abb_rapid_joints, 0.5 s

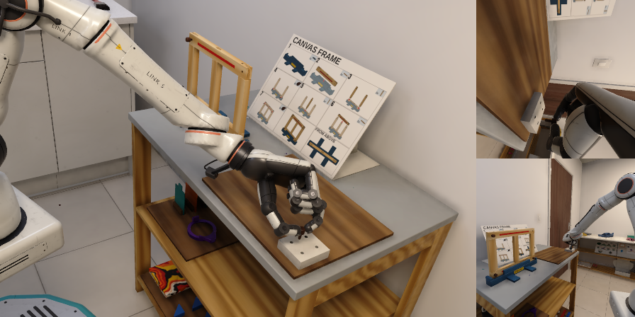R joints 47 17 115 -129 34 64, 420 -593 76, -34 -75 -56, 88 -47 10, 0, tips 24 50 154, 26 80 157, 9 64 89, -14 60 80, -31 60 72. Torso joints 374. Base. Camera -251 -862 671, 70 48 -52, 61 -79 10
MoveAbsJ [47.0,16.7,114.5,-129.3,33.6,63.8], vmax, fine, tool0;
g_MoveTo 0.5;
Set_thumb [23.8,50.2,154.3];
Set_index [26.1,80.1,157.1];
Set_middle [9.0,63.8,89.0];
Set_ring [-14.1,59.9,79.8];
Set_little [-31.0,59.5,72.4];
Set_torso [374.0];
Set_base [0.0,0.0,0.0];

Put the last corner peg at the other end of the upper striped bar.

MoveAbsJ [35.0,9.5,113.1,-97.8,44.3,58.6], vmax, fine, tool0;
g_MoveTo 0.0;
Set_thumb [25.3,59.7,150.8];
Set_index [27.1,71.5,153.1];
Set_middle [9.0,63.3,89.2];
Set_ring [-15.0,61.5,79.3];
Set_little [-30.1,58.8,72.8];
